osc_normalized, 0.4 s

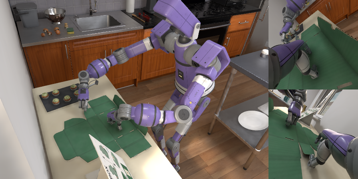R 644 -157 873, 20 39 -90, 40 81 44, 30, tips 15 16 107, 16 77 107, 6 44 74, -10 40 66. L 536 20 849, 2 0 -100, -10 100 0, 29, tips 15 -16 107, 16 -77 107, 6 -43 74, -10 -41 66. Base. Camera 947 782 1772, -46 -65 -60, -84 54 5

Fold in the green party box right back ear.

[-0.005, 0.079, 0.164, 0.154, -0.085, -0.002, 0.44, 0.010, 0.006, 0.000, 0.000, 0.000, 0.000, 0.000, 0.000, 0.000, 0.000, 0.000, 0.000, 0.000, 0.000, 0.000, 0.000, 0.000, 0.000, 0.34, 0.000, 0.000, 0.000, 0.005, 0.007, 0.006, 0.000, 0.000, 0.000, 0.000, 0.000, 0.000, 0.000, 0.000, 0.000]
